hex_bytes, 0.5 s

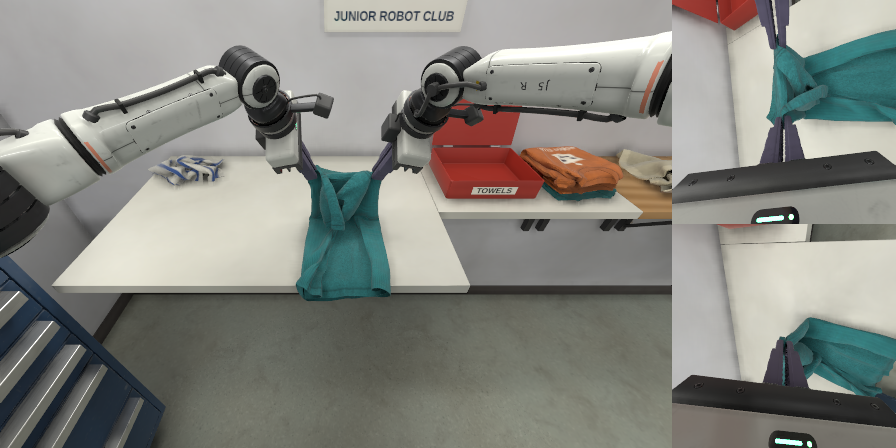R 92 316 546, -23 83 50, -6 50 -86, 5. L -55 315 546, 22 83 51, 7 51 -86, 5. Base. Head 0 40. Camera 1249, 0 64 76, 100 0 0

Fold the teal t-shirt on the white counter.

82FA967C37AE803816FFF7D5A927B97B08067F7FFF800800800800800
